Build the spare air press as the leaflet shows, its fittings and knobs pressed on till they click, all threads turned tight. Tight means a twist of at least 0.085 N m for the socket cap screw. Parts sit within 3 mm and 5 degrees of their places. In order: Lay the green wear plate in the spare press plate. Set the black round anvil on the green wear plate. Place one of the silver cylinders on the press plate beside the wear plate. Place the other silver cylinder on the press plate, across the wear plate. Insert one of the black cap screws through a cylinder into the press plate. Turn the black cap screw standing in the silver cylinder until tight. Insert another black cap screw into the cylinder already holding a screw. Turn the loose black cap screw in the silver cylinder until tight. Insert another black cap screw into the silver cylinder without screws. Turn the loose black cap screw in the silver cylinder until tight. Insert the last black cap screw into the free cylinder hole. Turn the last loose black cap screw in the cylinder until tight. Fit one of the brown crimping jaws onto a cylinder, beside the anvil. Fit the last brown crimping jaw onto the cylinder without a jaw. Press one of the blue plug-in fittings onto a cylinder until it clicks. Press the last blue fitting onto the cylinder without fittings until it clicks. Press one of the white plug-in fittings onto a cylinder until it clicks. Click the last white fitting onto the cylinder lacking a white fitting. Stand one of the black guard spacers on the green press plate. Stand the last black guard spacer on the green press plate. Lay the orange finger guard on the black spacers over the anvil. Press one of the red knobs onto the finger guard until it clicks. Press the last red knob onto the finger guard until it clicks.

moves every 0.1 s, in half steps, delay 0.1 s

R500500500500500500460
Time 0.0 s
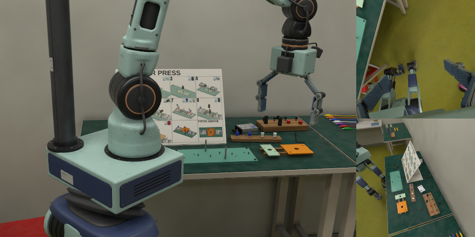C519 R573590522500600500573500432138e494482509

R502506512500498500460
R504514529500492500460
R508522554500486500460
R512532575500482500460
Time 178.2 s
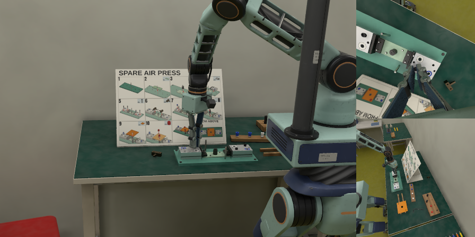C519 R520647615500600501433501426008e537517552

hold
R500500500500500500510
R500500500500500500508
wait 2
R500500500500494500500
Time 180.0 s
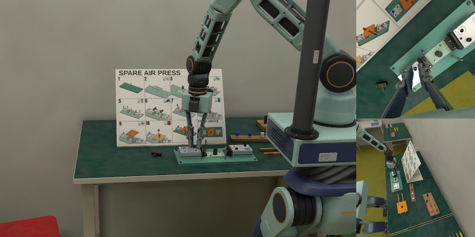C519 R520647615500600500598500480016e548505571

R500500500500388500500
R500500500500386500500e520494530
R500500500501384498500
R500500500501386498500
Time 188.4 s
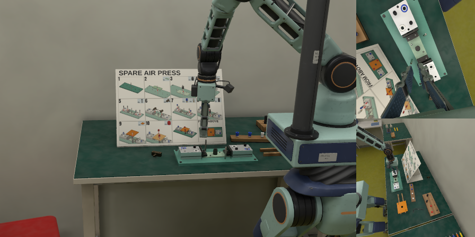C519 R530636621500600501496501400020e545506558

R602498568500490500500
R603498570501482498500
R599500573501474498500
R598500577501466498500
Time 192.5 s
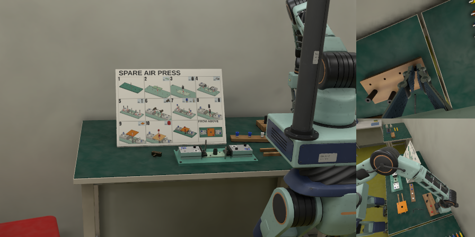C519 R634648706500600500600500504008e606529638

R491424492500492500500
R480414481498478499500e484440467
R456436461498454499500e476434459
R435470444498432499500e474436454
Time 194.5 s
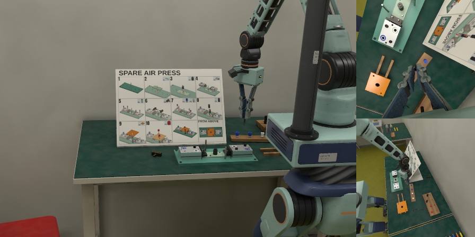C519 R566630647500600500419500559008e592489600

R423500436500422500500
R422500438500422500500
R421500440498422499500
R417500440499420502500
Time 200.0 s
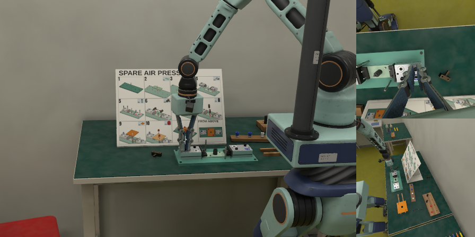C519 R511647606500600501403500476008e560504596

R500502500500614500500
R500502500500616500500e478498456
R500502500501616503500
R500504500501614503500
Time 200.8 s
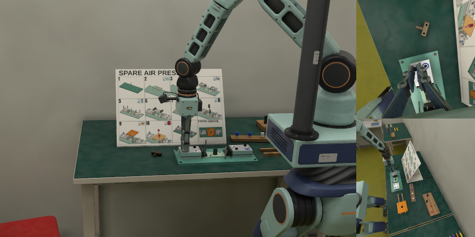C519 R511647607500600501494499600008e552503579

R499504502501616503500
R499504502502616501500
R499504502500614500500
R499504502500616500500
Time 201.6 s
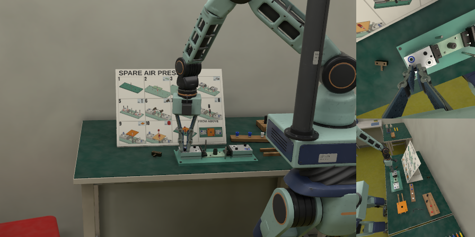C519 R511647607500600501599500487008e544508562

R502504501500614500500
R502504501500614500500
R502504501500614500500e481530459
R502504501500614500500
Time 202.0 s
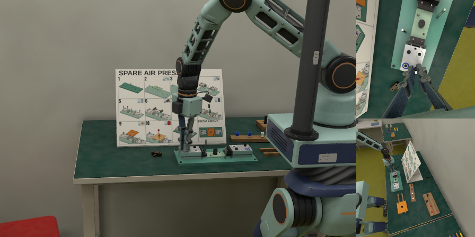C519 R511647607500600501552500415008e540513553

R502504501501616498500
R502504501501616498500
R502504501503608499500e486530466
R502504501502568501500
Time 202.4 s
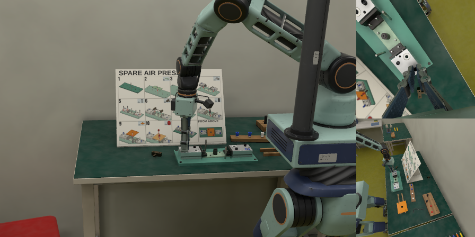C519 R511647607501600501469501405008e537519545

hold
R502504501501502498500
hold
hold
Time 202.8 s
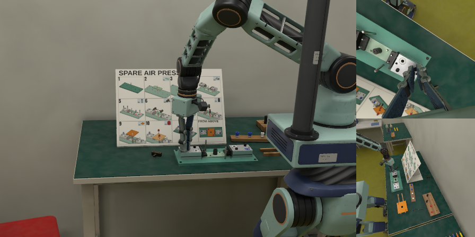C519 R511647607500600502441502419008e536521542

R502504501500498500510
R502504501500498500508
hold
hold
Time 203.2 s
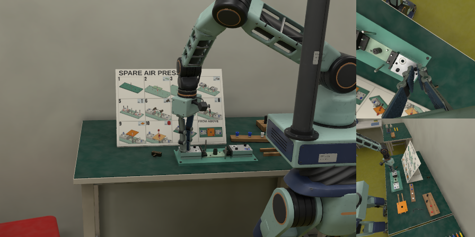C519 R511647607500600502441501419015e536521543

R501502498498492499500
R501500498498450499500e502492510
R501498498500406500500
R500496500500390500500
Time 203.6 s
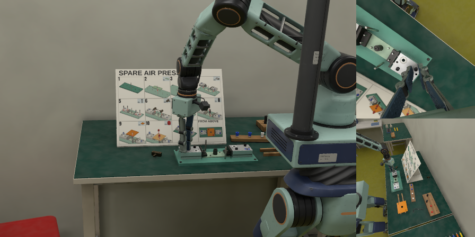C519 R511647607501600501465501406017e537519545

R500498500500386500500
R500500500500386500500
R500498500500386500500e514476532
R500498500500384500500
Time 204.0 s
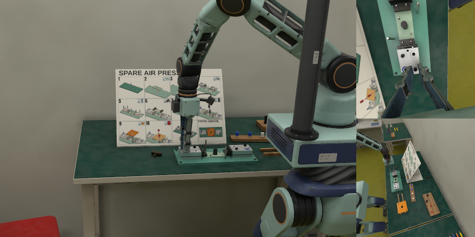C519 R511647607500600501539501408017e539514552

R500500500500384500500
R500500500500386500500
R500498500500384500500
R500500500501384498500
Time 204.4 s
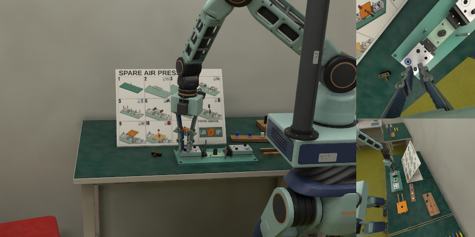C519 R511647607500600501596500471017e543509560

R500500500501386498500
R500500500500386500500e517488536
R500500500500386500500
R500500500500386500500
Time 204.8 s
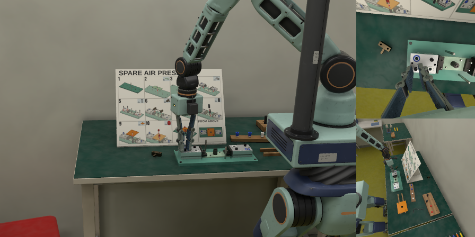C519 R511647607500600501583499556017e547505568

R500498500500386500500
R502500501500384500500
R500500500500386500500
R500500500501388498500e514498532
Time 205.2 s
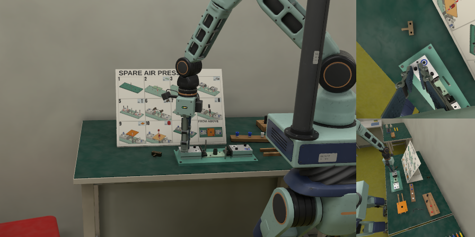C519 R511647607500600500509500600017e552503578

R500500500501388498500
R500500500500384500500
R500500500500386500500
R500500500500384500500e518504534
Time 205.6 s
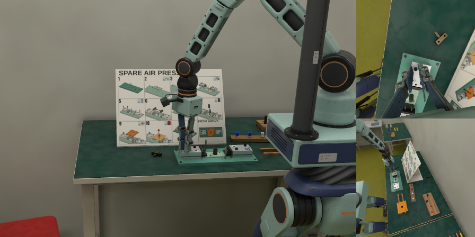C519 R511647606500600500430500571017e555503586

R500500500500384500500
R500500500500384500500
R502500501501386498500
R500502500501386498500
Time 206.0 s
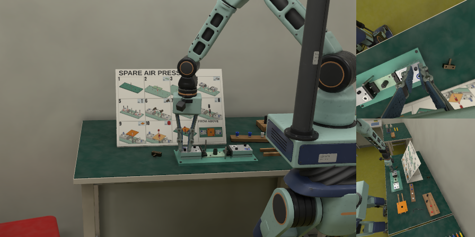C519 R511646606500600500400500491017e560504594

R500502500500384500500
R500500500500386500500e521510537
R500500500500394500484
R500500500498432499500
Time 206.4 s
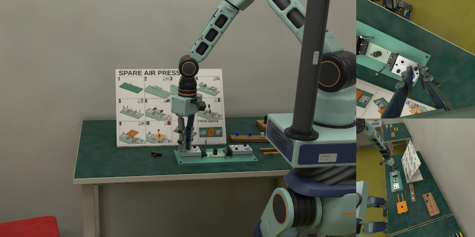C519 R511647606500600500443500418017e564506602

R500500500500478500500
hold
hold
hold
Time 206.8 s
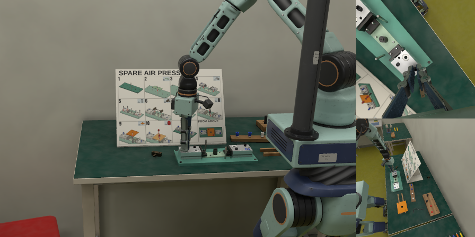C519 R511647606500600500470500404008e566507605

R502500501500508500500
R502500501498548499500
R502500501498594499500e481488468
R500500500500612500500
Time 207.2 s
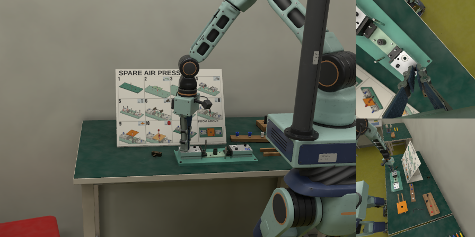C519 R511647606500600499455499411008e565507604

R500500500503616499500
R502500501500616500500
R502500501500614500500
R502500501500616500500
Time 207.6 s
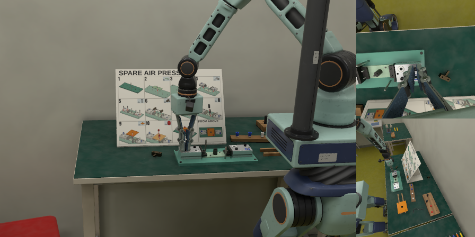C519 R511647606499600499401499487008e560504594

R500500500501616498500e474496454
R500500500501614498500
R502500501500614500500
R502502501500614500500
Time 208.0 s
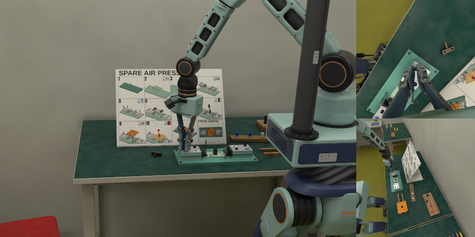C519 R511647606500600500420500560008e556503587

R502502501500616500500e478504456
R502502501500616500500
R502502501500614500500
R500502500498616499500
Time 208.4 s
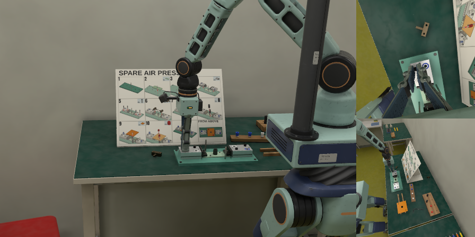C519 R511647607500600500505500600008e551504577

R500502500498616499500
R501502498501614498500e477512453
R501502498501614498500
R501502498500616500500
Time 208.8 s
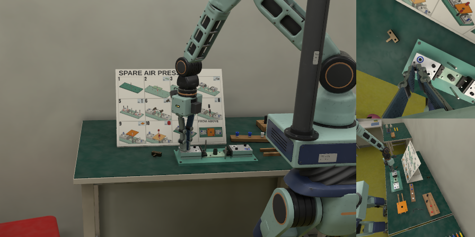C519 R511647607500600500573500568008e548505570

R501502498500614500500
R501502498500616500500e476520455
R501502498500612500500
R501502498500614500500
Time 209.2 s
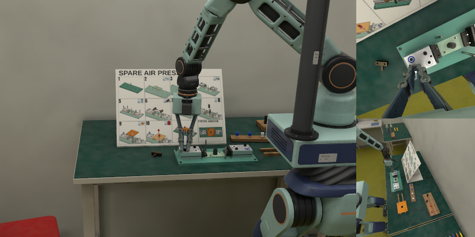C519 R511647607500600500599500486008e544508561

R501504498498614499500
R500504500498614499500e481528459
R500504500500614500500
R501504498501614498500
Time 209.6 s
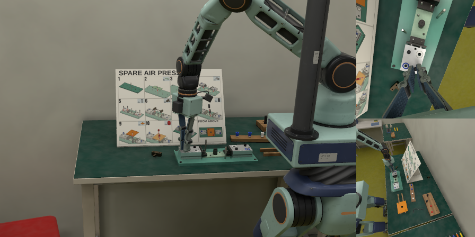C519 R511647607500600500543500410008e539514551

R502504501501614498500
R502504501500614500500e485532465
R502504501500608500500
R502504501501568498500
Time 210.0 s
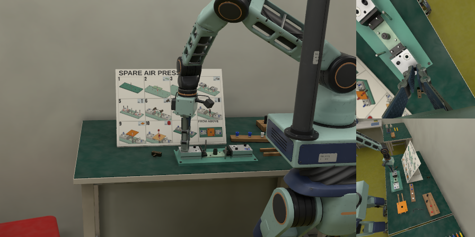C519 R511647607500600500469500405008e536519545

R502504501501522498500
hold
hold
R502504501500498500510
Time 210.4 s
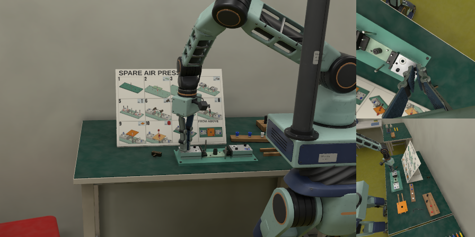C519 R511647607500600501441501419008e536521543

R502504501500498500508
hold
hold
R501504498501472498500
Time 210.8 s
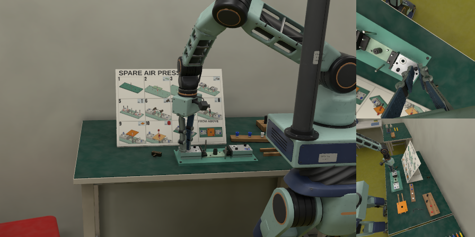C519 R511646607500600501441501419015e536521543

R501502498501426498500
R503502499501394498500e510476528
R501500503500382500500
R500498500500382500500
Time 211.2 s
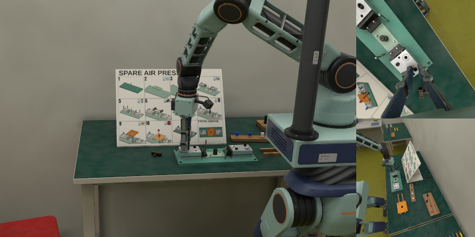C519 R512647607501600501484501401016e537518546

R500498500500382500500e515476535
R500500500500386500500
R500500500500384500500
R500498500500386500500
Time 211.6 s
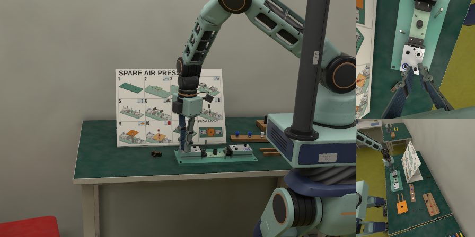C519 R512647607500600501567500426016e540512554

R500498500501386498500
R499500502501384498500
R498500499500384500500e517486538
R500500500500384500500
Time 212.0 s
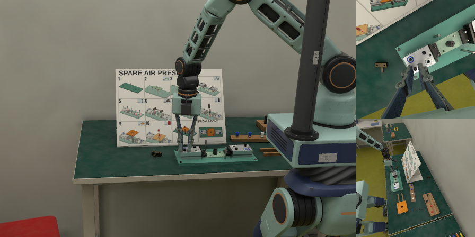C519 R511647607501600501600499503016e544507563

R500500500500386500500
R500500500498386499500
R500500500500386500500
R500498500500386500500e516492533
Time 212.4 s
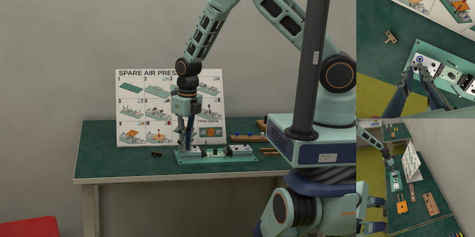C519 R511647607500600500560500580016e549505572

R500500500501386498500
R500500500501386498500
R500500500500384500500
R502500501500384500500
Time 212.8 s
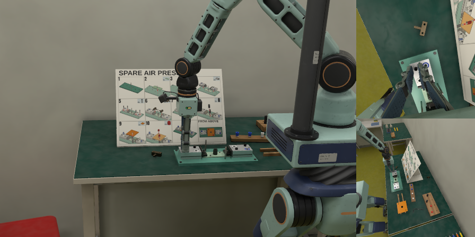C519 R511647606501600500478500597016e552503579

R502500501500384500500
R500500500500384500500
R500500500500384500500e517504536
R500502500500386500500
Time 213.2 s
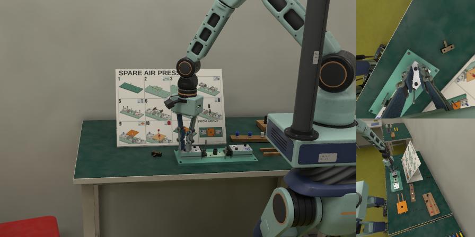C519 R511647606500600500410500544016e557503589

R500502500500384500500
R500502500501384498500
R500502500501386498500
R501500498500386500500e519510537
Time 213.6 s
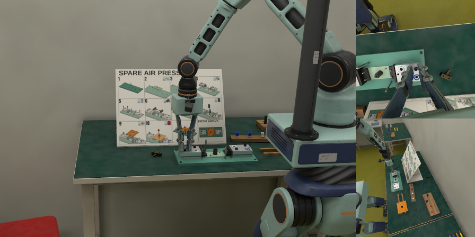C519 R511647606500600500409500459016e561505597

R500500500500386500500
R500500500500412500484
R500500500498458499500
hold
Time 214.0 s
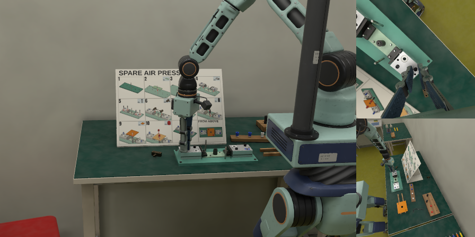C519 R511647606500600500466500406015e565507604

R500500500500500500500
hold
hold
R500500500500526500500
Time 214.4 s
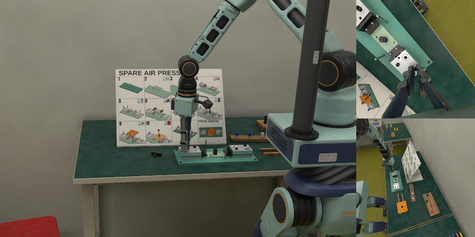C519 R511647606500600500470500405008e565507605

R500500500500574500500
R500502500500606500500e480486461
R500502500500614500500
R500502500500616500500
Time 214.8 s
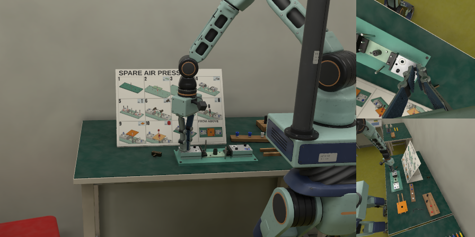C519 R511647606500600499430499429008e563506601

R500502500500616500500
R500502500500616500500e476492455
R500502500501616498500
R500502500501614498500
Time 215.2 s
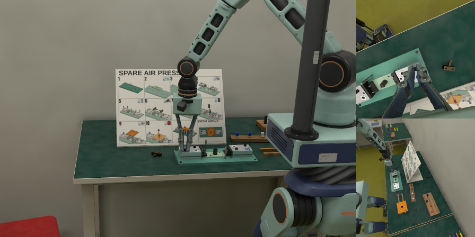C519 R511647606499600499400499509008e559504592

R500502500500616500500
R500502500500614500500
R500502500500616500500
R501502498500614500500e478504456
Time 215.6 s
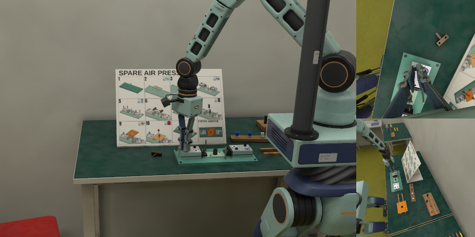C519 R511647606500600500444500583008e554503584

R501502498500616500500
R501502498500616500500
R501502498498614499500
R501502498498612499500
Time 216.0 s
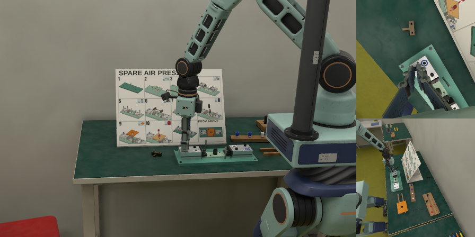C519 R511647607500600500538500592008e549504573

R501502498500614500500e478514456
R501502498500614500500
R501504498500616500500
R501504498498614499500
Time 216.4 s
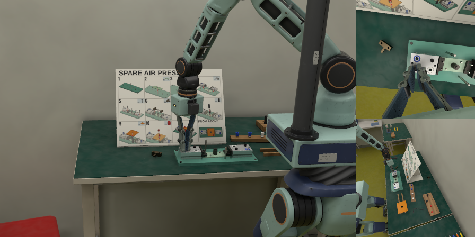C519 R511647607500600500592500540008e546506566

R501504498498614499500e477522457
R501504498500614500500
R501504498501616498500
R501504498501614498500
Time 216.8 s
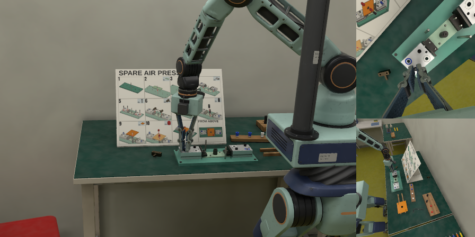C519 R511647607500600500589500455008e542510558

R500504500500616500500
R502504501500616500500e482530462
R502504501500614500500
R502504501500616500500
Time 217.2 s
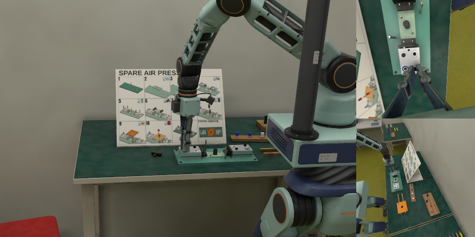C519 R511647607500600501523501403008e538515549

R502504501500616500500e485534465
R502504501500588500500
R502504501501544498500
hold
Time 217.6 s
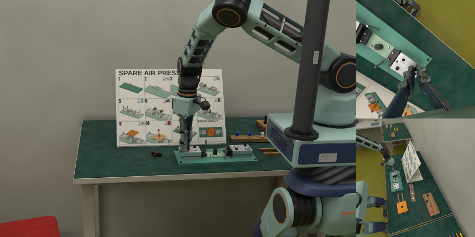C519 R511647607500600501446500416008e535521543

hold
hold
R502504501500498500510
R502504501500498500508
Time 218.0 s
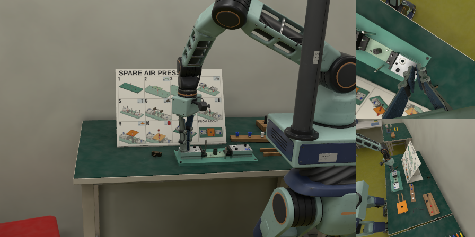C519 R511647607500600501441501419008e535522542

hold
hold
R502502501501472498500
R502500501501426498500
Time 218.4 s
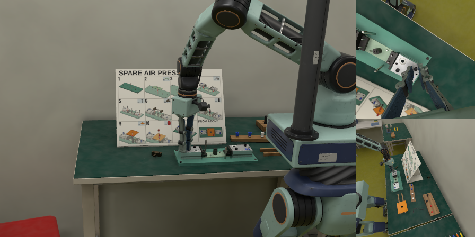C519 R511647607500600501444501417016e535522542

R501498498498396499500
R500498500500386500500e513474532
R500498500500384500500
R501500498500382500500
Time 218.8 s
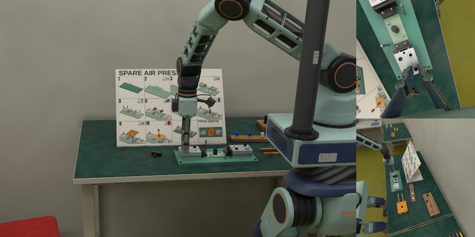C519 R512647607501600501518501402016e537517548

R500500500500386500500
R500498500500384500500e515478535
R500498500500384500500
R500500500500386500500
